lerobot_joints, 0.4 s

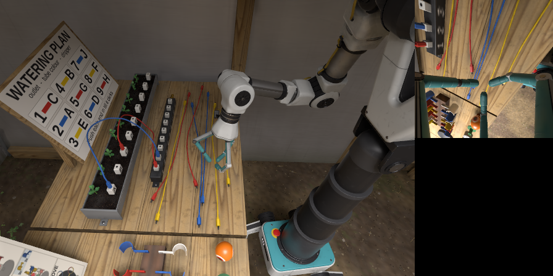R joints -9 16 0 120 -153 94 28, 397 -142 75, 25 21 -94, -93 33 -17, 23, tips 0 -18 167, 16 9 167, -15 9 167. Torso joints 528. Base. Camera 473 331 786, -8 -65 -76, -99 11 1
{"j1.pos": -8.7, "j2.pos": 15.7, "j3.pos": 0.1, "j4.pos": 120.1, "j5.pos": -153.4, "j6.pos": 93.9, "j7.pos": 28.4, "grip.pos": 13, "thumb_x.pos": 0.0, "thumb_y.pos": -18.0, "thumb_z.pos": 167.2, "index_x.pos": 15.6, "index_y.pos": 8.9, "index_z.pos": 167.3, "middle_x.pos": -15.3, "middle_y.pos": 8.7, "middle_z.pos": 167.0, "t1.pos": 528.1, "forward.pos": 0.0, "left.pos": 0.0, "turn_left.pos": 0.0}

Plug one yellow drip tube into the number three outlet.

{"j1.pos": -2.3, "j2.pos": 15.5, "j3.pos": -13.0, "j4.pos": 116.5, "j5.pos": -163.3, "j6.pos": 106.7, "j7.pos": 73.7, "grip.pos": 13, "thumb_x.pos": 0.0, "thumb_y.pos": -18.2, "thumb_z.pos": 167.2, "index_x.pos": 15.6, "index_y.pos": 9.1, "index_z.pos": 166.9, "middle_x.pos": -15.5, "middle_y.pos": 8.8, "middle_z.pos": 167.1, "t1.pos": 527.7, "forward.pos": 0.0, "left.pos": -0.1, "turn_left.pos": 0.0}
